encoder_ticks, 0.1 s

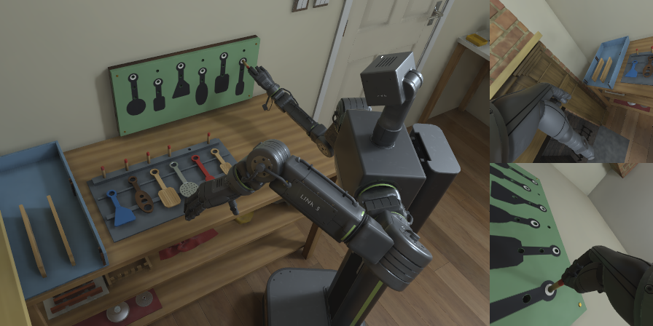R joints -7 25 53 79 -14 32 -7, 374 -709 251, 52 -86 4, 53 36 77, 0, tips 12 38 104, 20 41 105, 5 43 104, -8 34 53, -18 33 48. L joints 158 53 -131 96 107 -74 35, 505 290 547, 0 0 -100, -100 0 0, 81, tips 13 10 103, 18 -89 104, 3 -90 105, -11 -90 102, -24 -88 86. Torso joints 772. Base. Camera 511 854 1276, -7 -70 -71, -99 0 10
1964,2328,2653,2949,1885,2407,1974,0,12,38,104,20,41,105,5,43,104,-8,34,53,-18,33,48,3845,2646,561,3143,3268,1209,2443,81,13,10,103,18,-89,104,3,-90,105,-11,-90,102,-24,-88,86,772,0,0,2048

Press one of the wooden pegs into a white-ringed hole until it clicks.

1976,2343,2650,2922,1885,2415,1974,0,13,41,103,19,39,104,5,41,104,-8,34,51,-17,33,46,3845,2646,562,3143,3268,1210,2443,81,13,10,103,18,-89,104,3,-90,105,-11,-90,102,-24,-88,86,772,0,0,2048
